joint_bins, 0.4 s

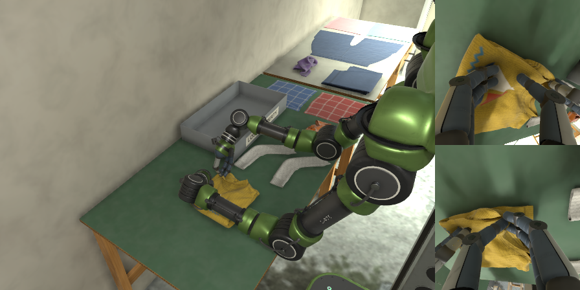R joints -11 31 67 48 -79 113, 658 -3 47, 0 20 -98, -23 -95 -20, 0, tips 0 -7 145, 12 1 147, -12 4 147. L joints 4 19 80 59 -79 106, 642 121 36, 14 -34 -93, 35 -86 37, 30, tips 0 24 146, 12 -23 147, -12 -23 147. Torso joints 601. Base. Camera 38 804 1004, 49 -61 -62, -80 -59 -4

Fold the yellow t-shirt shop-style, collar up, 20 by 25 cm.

142 123 123 160 127 111 0 128 128 128 128 128 128 128 128 128 128 128 128 128 128 128 66 128 128 128 128 128 128 128 128 128 128 128 128 128
